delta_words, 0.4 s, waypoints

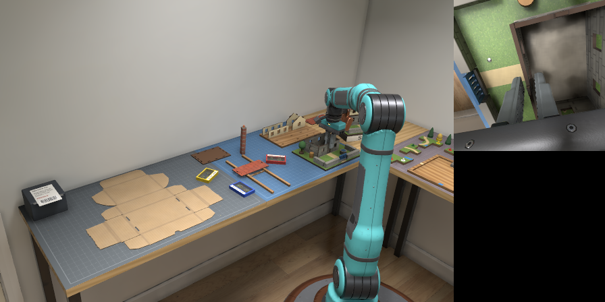R 483 889 1748, 0 100 0, -61 0 80, 16. Base. Camera 942, 1 47 88, 100 -3 0

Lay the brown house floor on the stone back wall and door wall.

R right 1 up 9 tipaway 0 open 1 B500500500
